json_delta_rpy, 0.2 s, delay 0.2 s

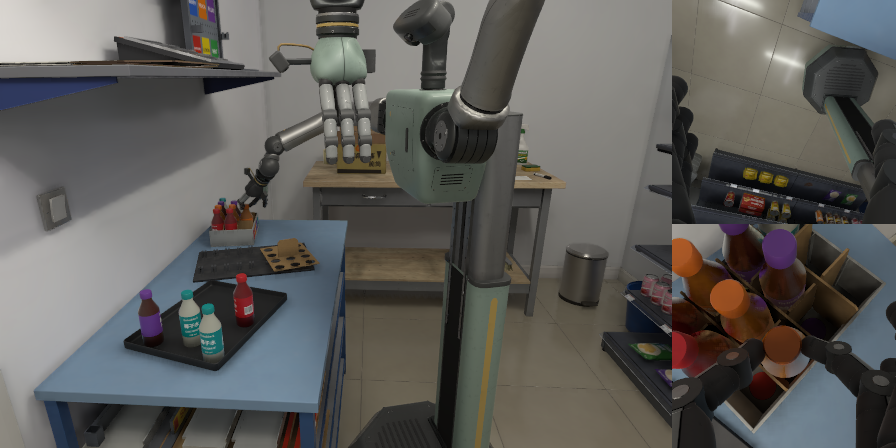R 566 -638 146, 42 -50 -76, -76 -65 0, 24, tips 0 -22 145, 23 77 145, 0 19 146, -23 81 144. L 385 455 541, 0 0 -100, 0 -100 0, 126, tips 0 76 145, 23 -74 147, 0 -74 147, -23 -74 147. Base. Camera 504 1093 636, -16 -93 -32, -98 18 -1

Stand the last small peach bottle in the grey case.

{"right": {"position": {"x": -0.5, "y": 0.7, "z": 20.5}, "grip": 0.35, "thumb": {"thumb_x": 0.0, "thumb_y": -9.7, "thumb_z": 0.1}, "index": {"index_x": 0.0, "index_y": 9.6, "index_z": -5.2}, "middle": {"middle_x": 0.0, "middle_y": 7.5, "middle_z": 0.0}, "ring": {"ring_x": 0.0, "ring_y": 8.4, "ring_z": -6.2}}}
